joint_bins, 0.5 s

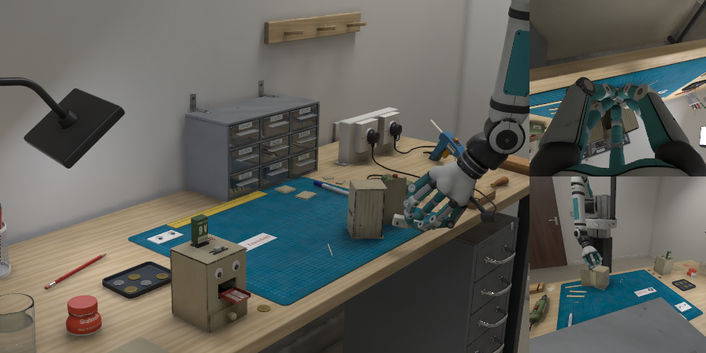R joints -25 49 124 -53 -33 1, 460 309 65, 21 57 -79, 12 79 60, 25, tips 0 -19 145, 13 -3 146, 14 15 145, -14 15 145, -13 -4 146. Torso joints 749. Camera -949 709 618, 95 -6 -31, -6 -100 1

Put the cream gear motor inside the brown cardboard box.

165 166 81 63 82 151 16 128 128 128 128 127 128 127 129 128 129 129 128 128 127 127 128
